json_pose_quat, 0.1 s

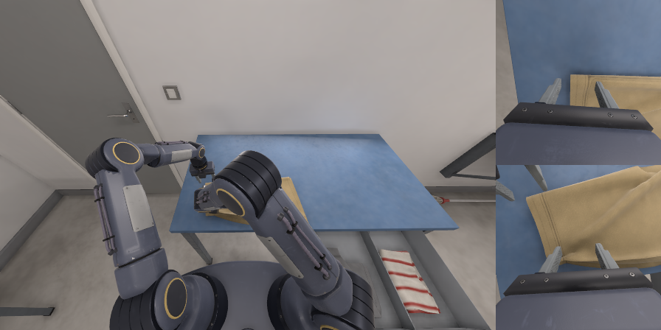R 427 124 269, 44 -8 -90, -9 -99 5, 66. L 574 211 251, 4 -5 -100, 9 -99 5, 66. Base. Camera 52 1 959, 66 -1 -75, -1 -100 0
{"right": {"position": [0.427, 0.124, 0.269], "rotation": [0.032, 0.973, -0.039, 0.225], "gripper": 0.066}, "left": {"position": [0.574, 0.211, 0.251], "rotation": [0.027, 0.998, 0.047, 0.020], "gripper": 0.066}, "base": [0.000, 0.000, 0.000]}

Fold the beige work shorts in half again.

{"right": {"position": [0.424, 0.151, 0.262], "rotation": [0.021, 0.972, 0.012, 0.234]}, "left": {"position": [0.574, 0.211, 0.247]}}
